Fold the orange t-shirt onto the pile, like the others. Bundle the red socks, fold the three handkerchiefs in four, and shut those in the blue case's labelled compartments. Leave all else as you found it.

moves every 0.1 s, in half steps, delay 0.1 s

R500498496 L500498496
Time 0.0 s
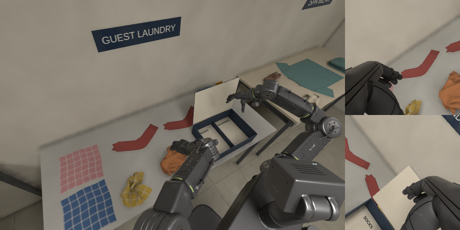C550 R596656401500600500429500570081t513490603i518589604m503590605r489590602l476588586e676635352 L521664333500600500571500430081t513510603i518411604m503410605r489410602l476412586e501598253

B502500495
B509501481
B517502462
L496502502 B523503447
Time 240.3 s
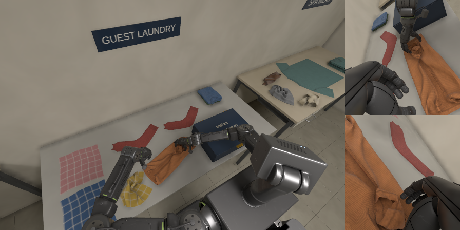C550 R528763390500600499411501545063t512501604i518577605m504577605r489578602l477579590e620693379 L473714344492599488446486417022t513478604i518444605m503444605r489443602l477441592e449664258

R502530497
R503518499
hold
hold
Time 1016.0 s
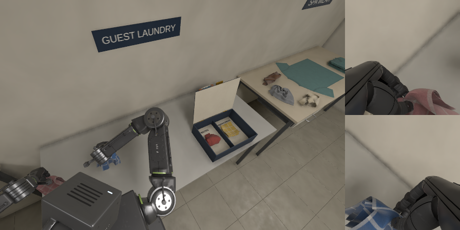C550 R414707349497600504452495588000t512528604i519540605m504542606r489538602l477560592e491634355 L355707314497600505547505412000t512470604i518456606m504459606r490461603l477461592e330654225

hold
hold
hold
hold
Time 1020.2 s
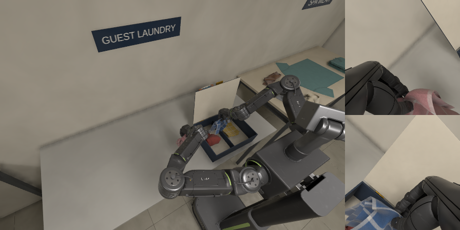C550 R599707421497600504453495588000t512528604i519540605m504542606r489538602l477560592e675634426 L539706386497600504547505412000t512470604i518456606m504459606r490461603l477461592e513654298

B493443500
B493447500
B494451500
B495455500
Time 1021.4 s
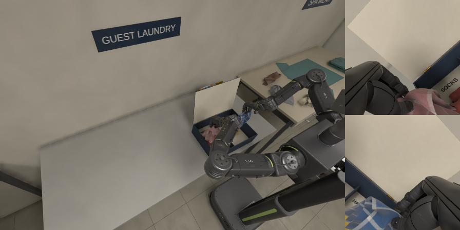C550 R641707437497600504453495588000t512528604i519540605m504542606r489538602l477560592e718634442 L582707403497600504547505412000t512470604i518456606m504459606r490461603l477461592e556654314

hold
hold
hold
hold
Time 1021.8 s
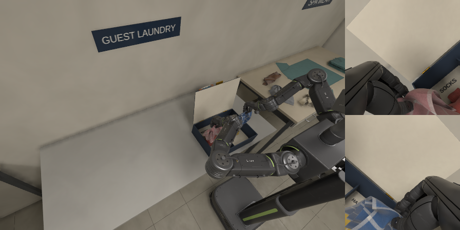C550 R641707437498600504453495588000t512528604i519540605m504542606r489538602l477560592e718634443 L582707403497600505547505412000t512470604i518456606m504459606r490461603l477461592e557654314

hold
hold
hold
hold
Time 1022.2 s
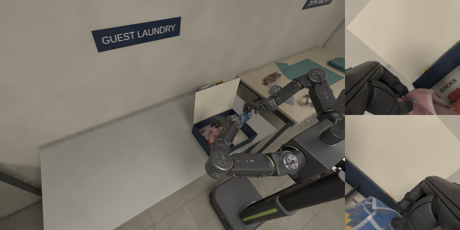C550 R642707437497600504453495588000t512528604i519540605m504542606r489538602l477560592e718634443 L582707403497600505547505412000t512470604i518456606m504459606r490461603l477461592e557654314

hold
hold
hold
hold
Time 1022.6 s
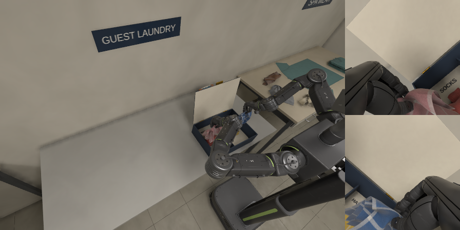C550 R641707437498600504453495588000t512528604i519540605m504542606r489538602l477560592e718634443 L582707403497600505547505412000t512470604i518456606m504459606r490461603l477461592e556654314

hold
hold
hold
hold
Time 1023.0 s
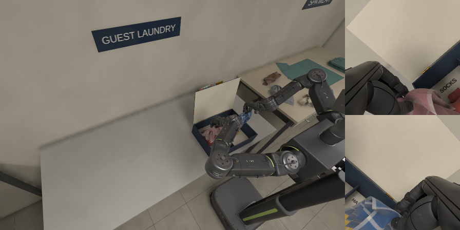C550 R641707437498600504453495588000t512528604i519540605m504542606r489538602l477560592e718634443 L582707403497600505547505412000t512470604i518456606m504459606r490461603l477461592e556654314

hold
hold
hold
hold
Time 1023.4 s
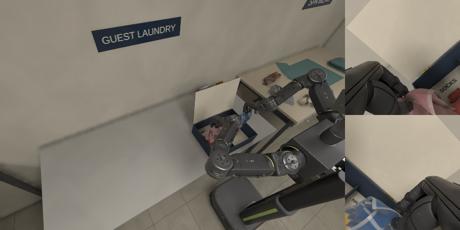C550 R641707437498600504453495588000t512528604i519540605m504542606r489538602l477560592e718634443 L582707403497600505547505412000t512470604i518456606m504459606r490461603l477461592e556654314

hold
hold
hold
hold
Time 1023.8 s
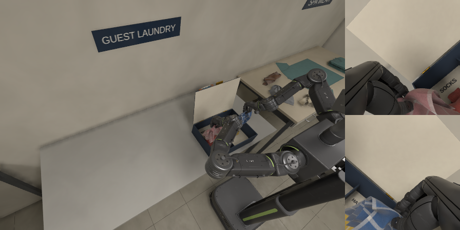C550 R641707437498600504453495588000t512528604i519540605m504542606r489538602l477560592e718634443 L582707403497600505547505412000t512470604i518456606m504459606r490461603l477461592e556654314

hold
hold
hold
hold
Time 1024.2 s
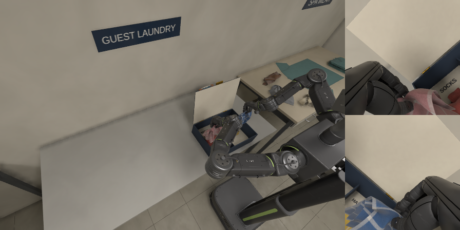C550 R641707437498600504453495588000t512528604i519540605m504542606r489538602l477560592e718634443 L582707403497600505547505412000t512470604i518456606m504459606r490461603l477461592e557654314

hold
hold
R505508496e494500499
R504518493e488496497
R506526490e482494494
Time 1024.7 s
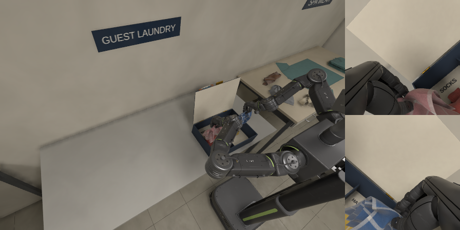C550 R642707437498600504453495588000t512528604i519540605m504542606r489538602l477560592e718634443 L582707403497600505547505412000t512470604i518456606m504459606r490461603l477461592e556654314

R506530490e481500496
R507536488e483510502
R508538486
R508540486
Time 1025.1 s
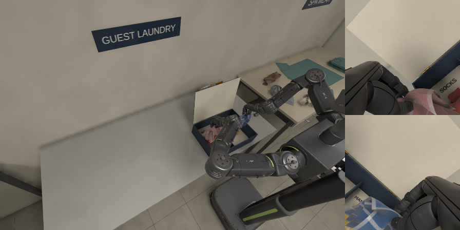C550 R642713436498600504453495588000t512528604i519540605m504542606r489538602l477560592e715634442 L582707403497600505547505412000t512470604i518456606m504459606r490461603l477461592e557654314

R508540486
R507540488
R508540486
R508540486
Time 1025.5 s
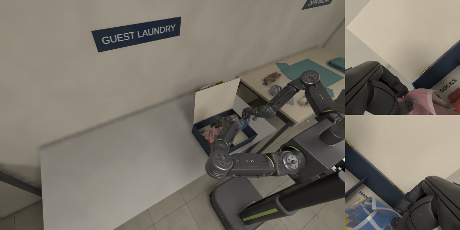C550 R643720433498600504453495588000t512528604i519540605m504542606r489538602l477560592e712639443 L582707403497600504547505412000t512470604i518456606m504459606r490461603l477461592e557654314

R509538484e484524504
R512536484498500499500e485522503
R514536480497500498500e487522502
R515536479495500497500e489524503
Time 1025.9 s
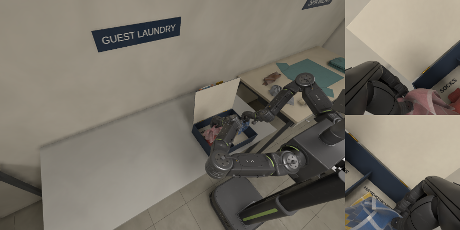C550 R644727431498600504453495588000t512528604i519540605m504542606r489538602l477560592e709643444 L582707403497600505547505412000t512470604i518456606m504459606r490461603l477461592e556653314

R515534479495500497500
R513532478495500497500
R513534478495500497500
R512534479493500496500
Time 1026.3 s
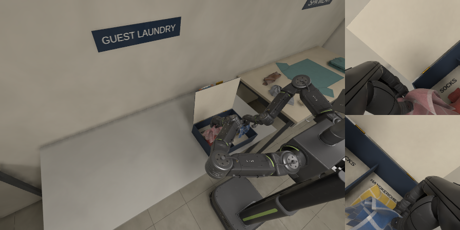C550 R646733427500600501453499588000t512528604i519540605m504542606r489538602l477560592e707648445 L582707403497600505547505412000t512470604i518456606m504459606r490461603l477461592e556653314

R512534484492500498500
R508536491494500499500
R504536498495500497500
R499536506495500497500e491518499
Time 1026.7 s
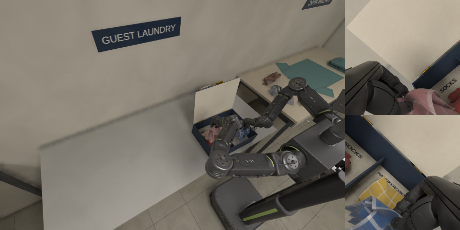C550 R648740424501600497453504588000t512528604i519540605m504542606r489538602l477560592e706654445 L582707403497600505547505412000t512470604i518456606m504459606r490461603l477461592e556653314

R496534511e496522500
R492532518496500500500e502530501
R491530523497500498500e505528503
R488526528497500498500
